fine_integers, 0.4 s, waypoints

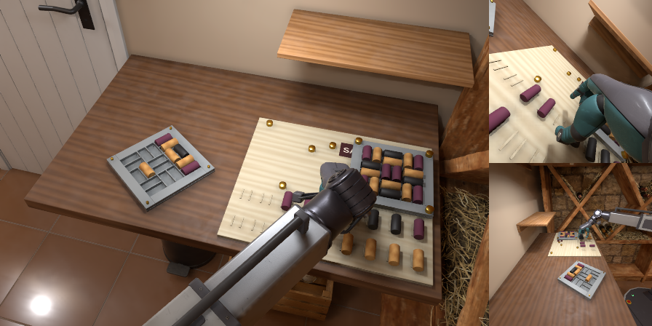R 635 -470 930, 11 0 -99, 99 -9 11, 39, tips 15 8 122, 15 87 123, 6 36 86, -8 31 78, -18 32 70. Base. Camera 42 -300 1725, 66 1 -75, 1 -100 0
63516,-47047,93043,22665,20631,1208,3888,1485,789,12198,1544,8746,12251,591,3610,8638,-844,3113,7819,-1818,3210,7038,0,0,0

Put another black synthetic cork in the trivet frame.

61680,-53638,91767,24036,18696,1325,3921,1476,736,12200,1538,8670,12281,584,3565,8586,-851,3056,7695,-1776,3187,7030,-5,-2,-1
